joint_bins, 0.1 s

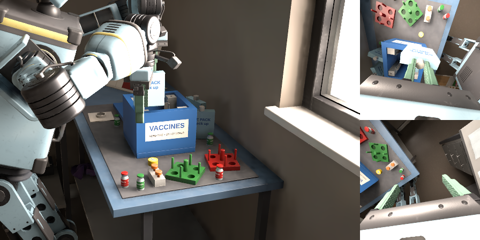R joints 149 83 -105 131 -69 106 -115, 302 -371 320, 0 0 -100, -25 -97 0, 110. L joints 124 11 -81 99 108 -99 4, 380 -20 341, 0 -1 -100, -100 -5 0, 21. Torso joints 472. Base. Camera 137 -1450 715, 22 91 -36, 97 -23 3

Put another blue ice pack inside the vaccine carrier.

128 128 128 128 128 128 128 255 126 135 127 124 123 127 118 23 128 128 128 128
